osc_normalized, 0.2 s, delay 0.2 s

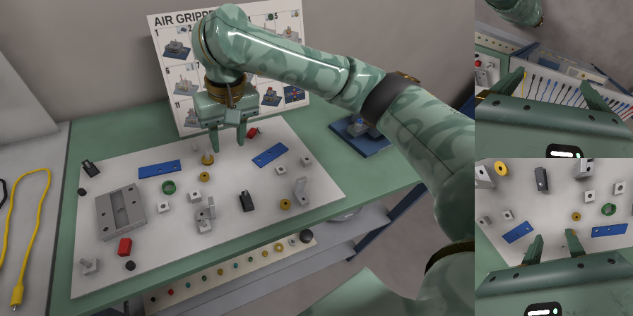R 475 -188 966, 0 0 -100, 12 99 0, 44. L 268 411 1123, 0 1 -100, 0 100 1, 110. Base. Head -29 49. Camera 157 -38 1316, 58 -32 -75, -48 -88 0

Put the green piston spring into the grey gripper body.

[0.036, 0.298, -0.030, 0.000, 0.001, 0.274, 0.19, 0.000, 0.000, 0.000, 0.000, 0.000, 0.000, -1.00, 0.000, 0.000, 0.000, 0.000, 0.000]
